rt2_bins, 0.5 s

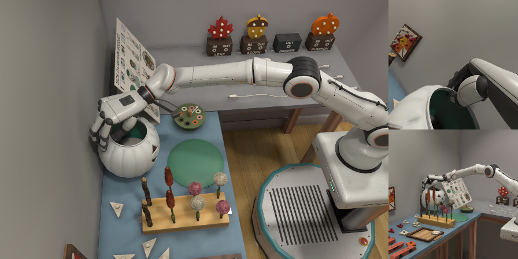R 977 -26 221, 52 30 -80, 68 42 60, 0, tips 22 52 177, 34 75 178, 7 74 177, -14 60 80, -31 59 72. Base. Camera 763 539 1057, -8 -58 -81, -100 9 3

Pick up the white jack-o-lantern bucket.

0 71 133 126 126 134 136 254 127 128 128 128 128 128 129 129 128 128 128 128 128 128 128 128 128 128
